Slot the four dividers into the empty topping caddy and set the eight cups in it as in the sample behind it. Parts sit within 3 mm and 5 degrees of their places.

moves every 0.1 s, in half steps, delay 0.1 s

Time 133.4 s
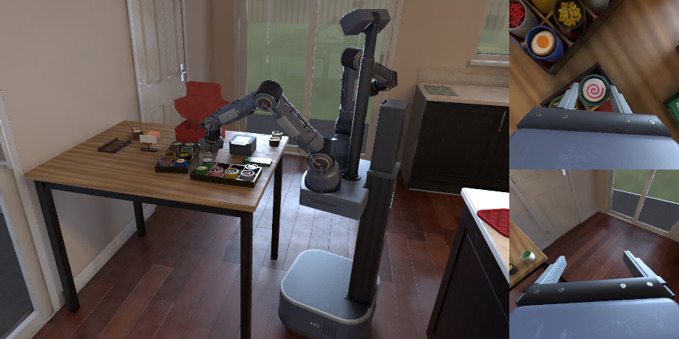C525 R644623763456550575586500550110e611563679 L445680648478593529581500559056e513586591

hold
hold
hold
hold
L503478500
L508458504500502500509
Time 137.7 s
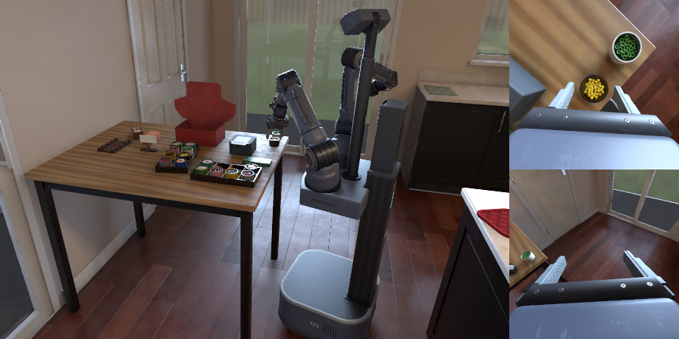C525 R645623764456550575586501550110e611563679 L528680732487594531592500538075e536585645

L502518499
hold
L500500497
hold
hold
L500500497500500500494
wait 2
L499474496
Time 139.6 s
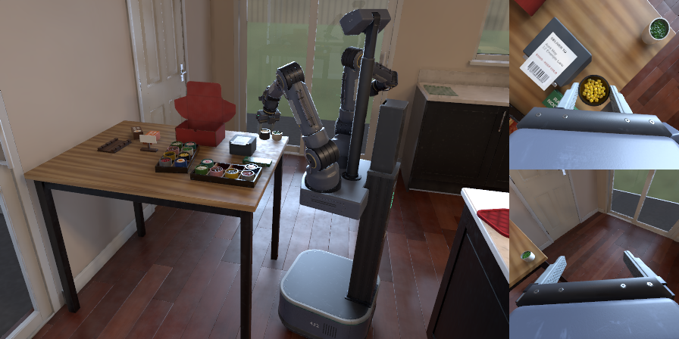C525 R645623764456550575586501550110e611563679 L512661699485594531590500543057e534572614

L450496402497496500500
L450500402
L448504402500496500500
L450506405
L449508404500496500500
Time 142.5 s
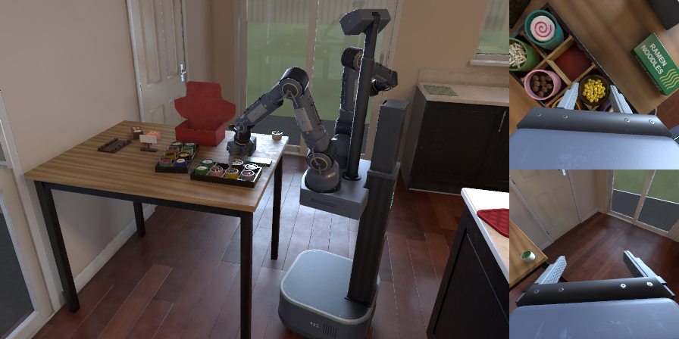C525 R644623763456550575586500550110e611563679 L480679639483594528586500551057e535572583

hold
L502500499
hold
hold
hold
L501480502
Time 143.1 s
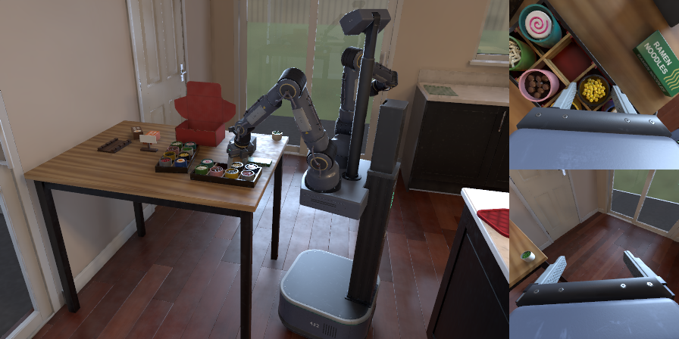C525 R644623763456550575586500550110e611563679 L480681639483594528586500552067e533573584

L505464506500502500509
L519458529500504500500
L535462554503506500500
L545470574503506500500
L551476586500506500500
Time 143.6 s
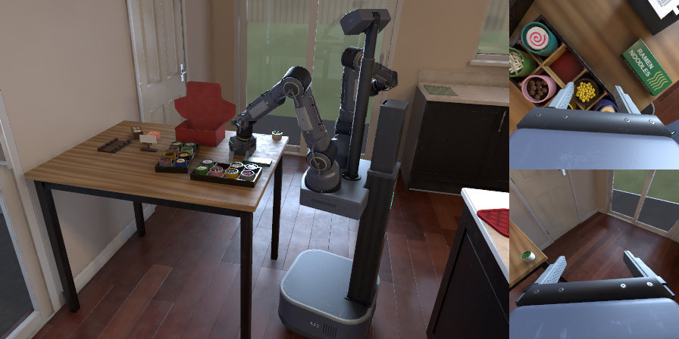C525 R644623763456550575586500550110e611563679 L484673645483594529587500549076e537571584

L553482592500506500500
L553486595
L552490594500504500500
L549492593500504500500
L549492593503504500500
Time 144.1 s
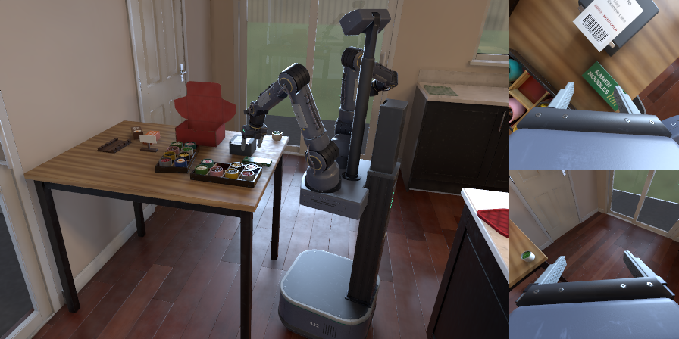C525 R644623763456550575586500550110e611563679 L497669670484594530589500545076e536570595

L548494596503504500500
L548496596
L547496597500504500500
L547496597
L546498596503504500500
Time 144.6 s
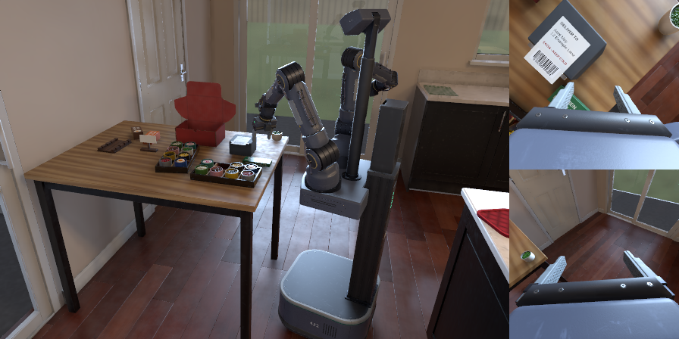C525 R645623764456550575586500550110e611563679 L510668697485594531591500542076e534572613

L545500598503506500500
L542502598
L541504596500504500500
L541504596503504500500
L541506599503506500500
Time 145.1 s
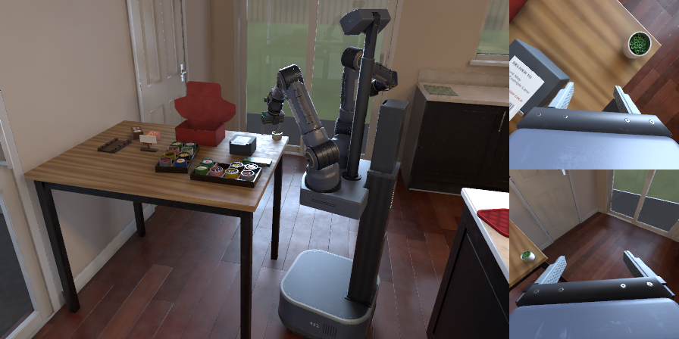C525 R645623764456550575586501550110e611563679 L521668724486594531592500539076e536578635

L538508599e511552579
L534512597501506502500
L533516595503506500500
L525520571503506500500
L517520547503506500500
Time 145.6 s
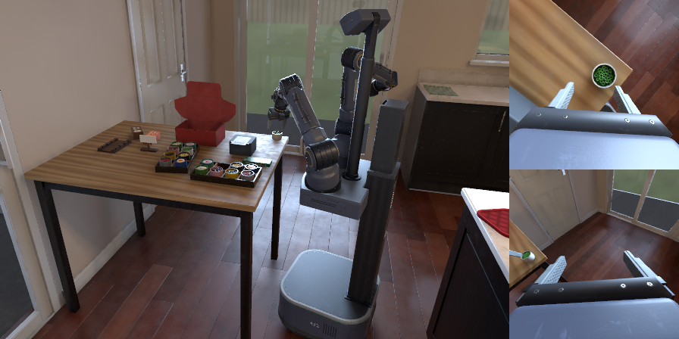C525 R645623764456550575586501550110e611564679 L531672751488594533594500534076e540593657

L507512522503504500500
hold
hold
hold
hold
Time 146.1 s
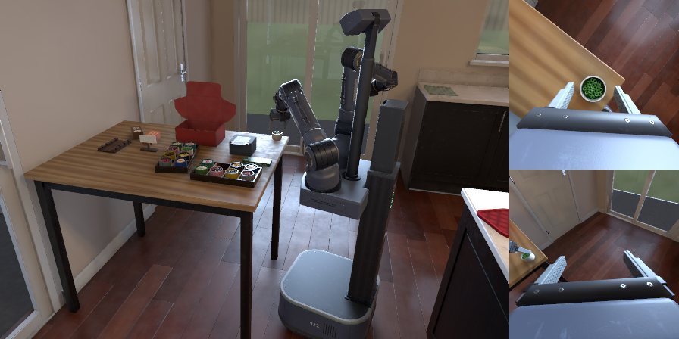C525 R644623764456550575586501550110e611564679 L533675758489593534595500532076e542598662

hold
L499496496
hold
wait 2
L502518496500502500500
L502538496
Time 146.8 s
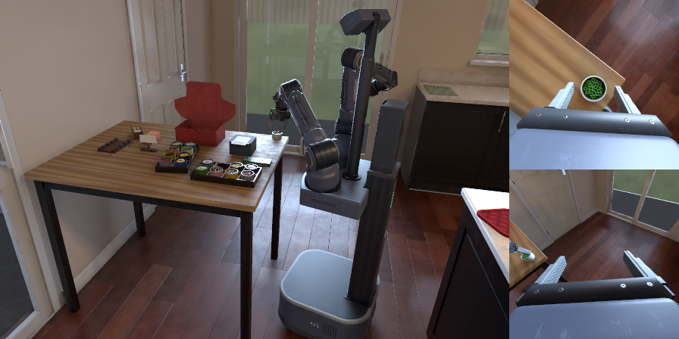C525 R645623764456550575586501550110e611564679 L533674757489593534595500532076e541598662

L502540496
L500528497500500500477
L500518497
L500508497
hold
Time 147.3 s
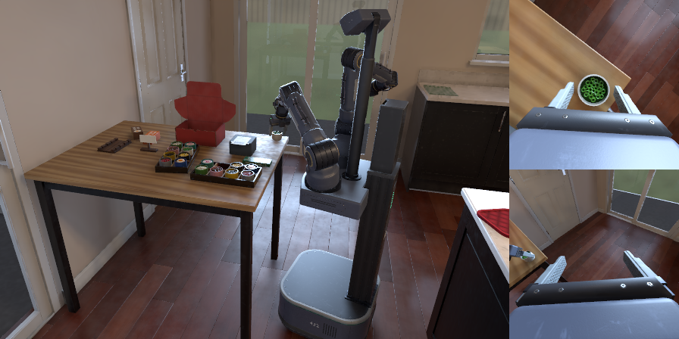C525 R645623764456550575586501550110e611564679 L533683757489593534595500531072e541601664

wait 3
L500498497500500500495
hold
hold
L498472494
L493444488
L481426467500496500500
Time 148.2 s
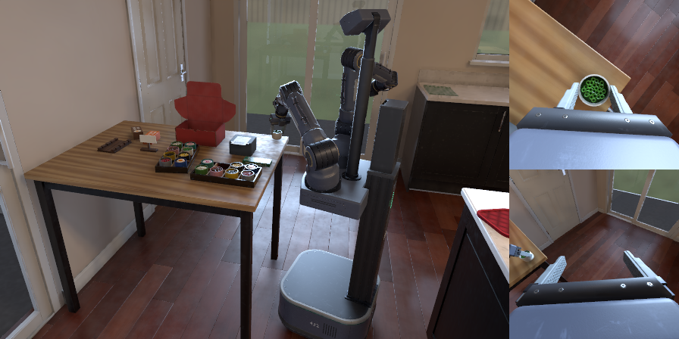C525 R644623764456550575586501550110e611564679 L532680757489593534595500531057e541600663

L467428442500494500500
L453436423500492500500
L449452414500494500500
L442462408500494500500
L443472405500494500500
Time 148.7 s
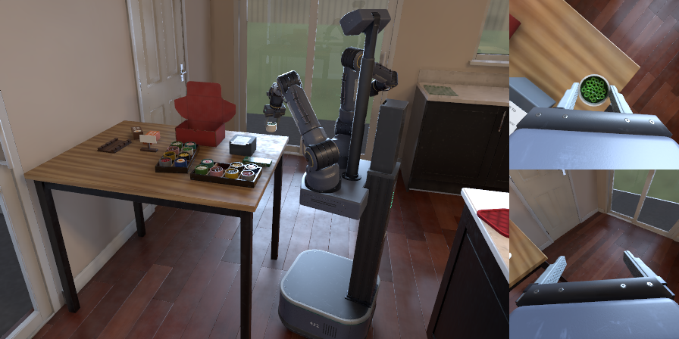C525 R644623764456550575586501550110e611564679 L522664739487593534593500536057e537586647

L440478402500494500500
L440484402
L440486402500496500500
L442490404498494501500
L442492404
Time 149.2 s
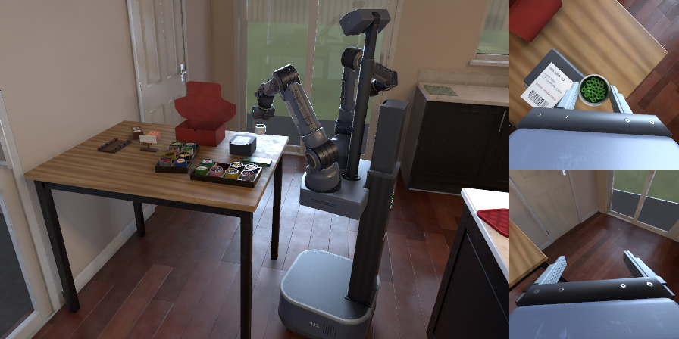C525 R644623764456550575586501550110e611564679 L506659713486593534592500540057e531577625

L439494401500496500500
L440498402500496500500
L442500404500496500500
L442502404500494500500
L443504405
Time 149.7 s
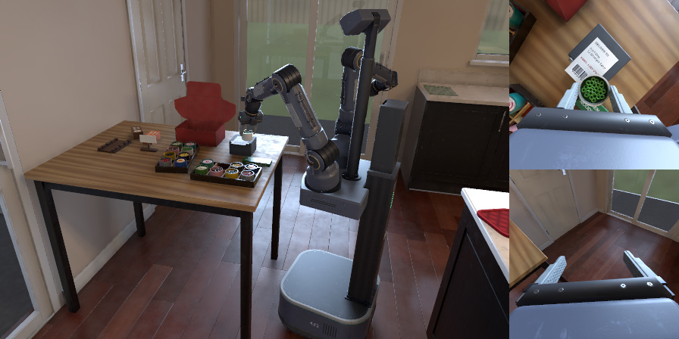C525 R644623764456550575586501550110e611564679 L490659687484593533590500544057e530573605

L441506407500496500500
L439506403500494500500
L443510405498494501500
L443514405498494501500
L442520408500494500500
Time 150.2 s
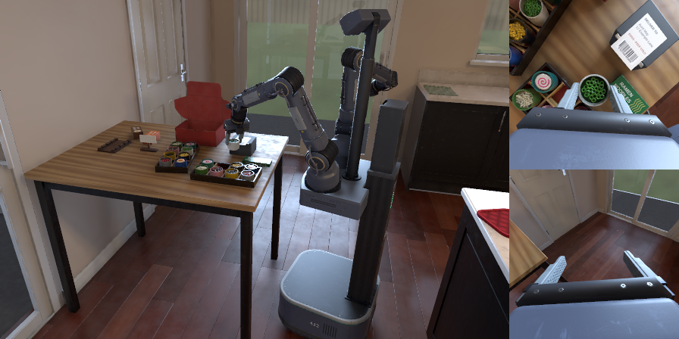C525 R644623763456550575586501550110e611564679 L475661664483593532588500547057e531573591

L446524413500494500500
L458530429
L475532456500498500500
L487520479
L497506492
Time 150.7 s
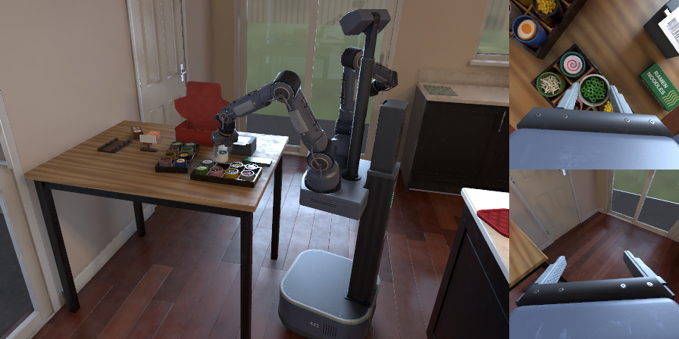C525 R644623763456550575586500550110e611564679 L463669643482593531586500551057e528575585

hold
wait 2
L503498500
L504498502
L502498503
hold
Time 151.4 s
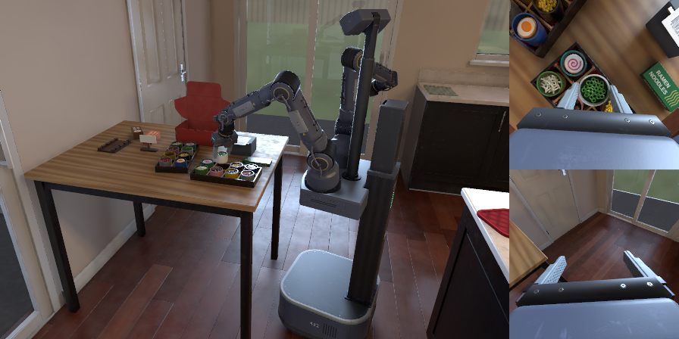C525 R644623763456550575586500550110e611564679 L462670643482593531586500551057e528576585

hold
hold
L503514498
L503532498500498500500
L503544498
L503546500
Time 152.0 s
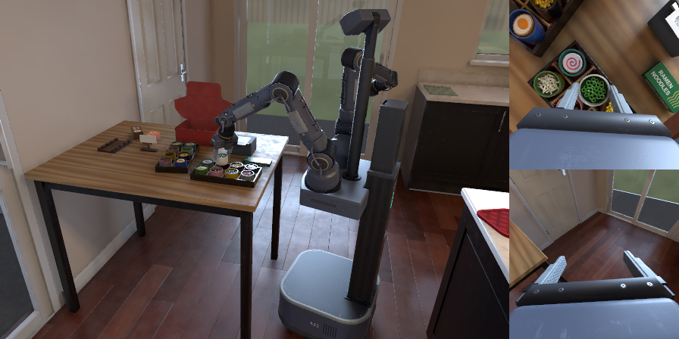C525 R644623763456550575586500550110e611564679 L463672643482593531586500551057e526576585

L503536500
L502522499498500501510
L500510497
L502502499500500500500
hold
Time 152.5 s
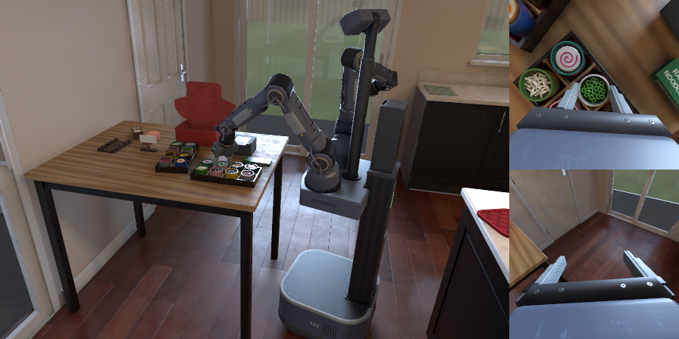C525 R644623763456550575586500550110e611564679 L463681643481593530586500552059e522579587

hold
hold
L502480499
L504460499500500500540
L512438496500500500540
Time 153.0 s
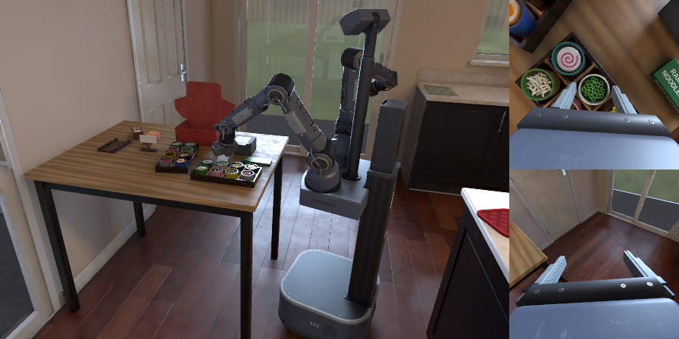C525 R644623763456550575586500550110e611564679 L463680643481593531586500552067e523578587

L523422491500500500540
L543416484500500500540
L562422477500500500540
L573438471
L575454470
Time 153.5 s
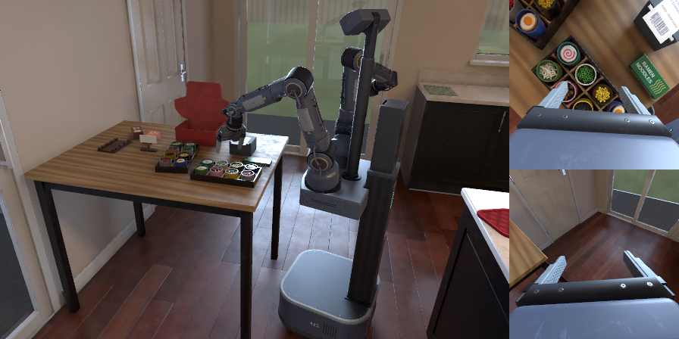C525 R644623763456550575586500550110e611564679 L471661640481593531585500552099e539571581

L559472476
L540484483
L520494493
hold
L500500500
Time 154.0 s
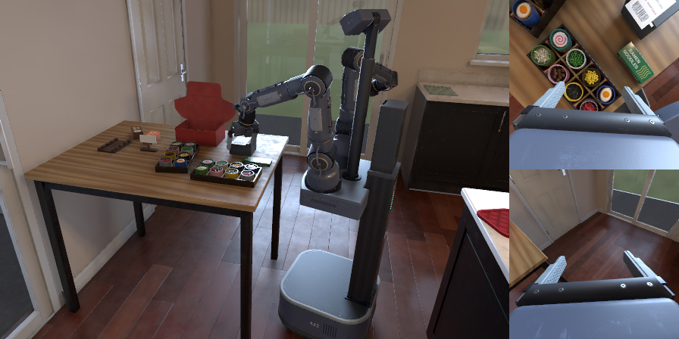C525 R645623763456550575586500550110e611564679 L485654635481593531585500552110e554568575

hold
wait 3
L499500498
hold
hold
hold
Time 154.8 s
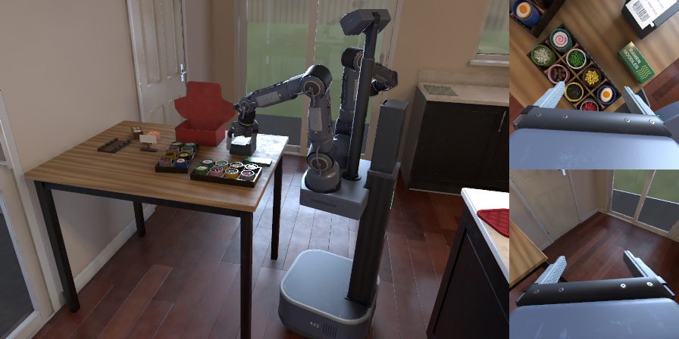C525 R644623763456550575586501550110e611564679 L484654635481593531586500552110e554568575

hold
hold
hold
hold
hold
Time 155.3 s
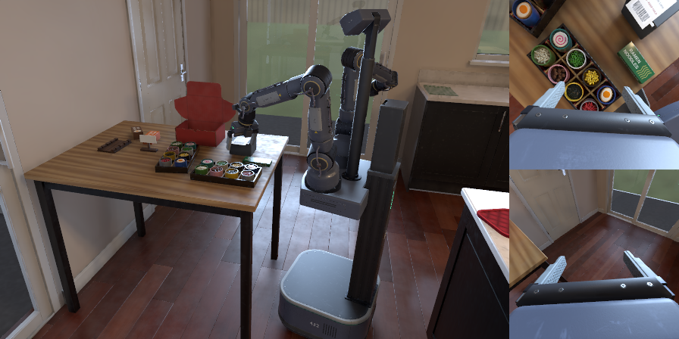C525 R645623763456550575586501550110e611564679 L484654635481593531586500552110e554568575

hold
